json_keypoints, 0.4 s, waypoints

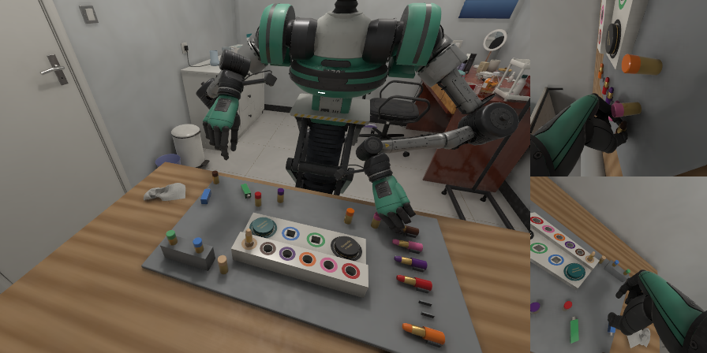R 428 -219 972, 0 0 -100, 100 1 0, 18, tips 15 24 124, 15 70 125, 6 43 75, -10 40 66, -21 39 59. L 397 247 807, -1 64 -77, -100 -1 1, 3, tips 15 -33 124, 16 -58 126, 6 -44 69, -10 -40 61, -21 -40 55. Base. Camera 928 51 1292, -77 -26 -59, -32 95 0
{"right": {"points": [428.1, -218.7, 1091.8, 409.0, -219.1, 971.8, 446.7, -218.7, 971.8], "thumb": [15.1, 23.9, 123.9], "index": [15.5, 69.8, 125.1], "middle": [6.4, 43.4, 74.6], "ring": [-9.8, 40.2, 66.5], "little": [-21.3, 38.6, 59.5]}, "left": {"points": [398.3, 170.6, 899.4, 385.3, 247.2, 807.3, 408.2, 247.4, 807.0], "thumb": [15.2, -33.2, 124.3], "index": [16.3, -58.4, 125.7], "middle": [6.3, -43.9, 68.8], "ring": [-9.8, -40.5, 61.2], "little": [-20.8, -39.8, 55.3]}, "base": [0.0, 0.0, 0.000]}

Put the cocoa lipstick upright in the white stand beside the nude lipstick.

{"right": {"points": [427.9, -218.8, 1092.0, 408.7, -219.1, 972.1, 446.6, -218.8, 972.0], "thumb": [15.2, 23.6, 123.9], "index": [15.4, 70.0, 125.1], "middle": [6.3, 43.4, 74.7], "ring": [-9.9, 40.5, 65.7], "little": [-21.5, 39.5, 58.7]}, "left": {"points": [404.3, 179.9, 968.6, 392.7, 239.6, 864.7, 412.7, 239.0, 864.0], "thumb": [16.1, -44.6, 121.3], "index": [17.9, -47.3, 122.1], "middle": [6.3, -43.9, 64.9], "ring": [-9.8, -41.5, 57.6], "little": [-21.2, -40.9, 52.6]}, "base": [0.1, -0.5, 0.000]}
